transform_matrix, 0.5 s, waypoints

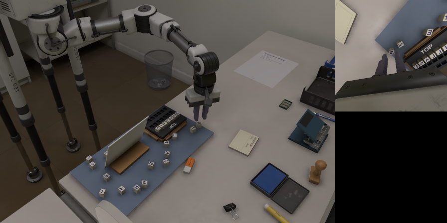R 813 153 817, 0 -1 -100, -60 -80 0, 21. Camera 1153 -535 1494, -44 62 -65, 81 58 1
matrix: 0.799 -0.601 0.001 0.813 -0.601 -0.799 -0.005 0.153 0.004 0.004 -1.000 0.817; gripper: 0.021

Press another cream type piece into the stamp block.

matrix: 0.795 -0.607 0.002 0.812 -0.607 -0.795 -0.005 0.152 0.005 0.002 -1.000 0.800
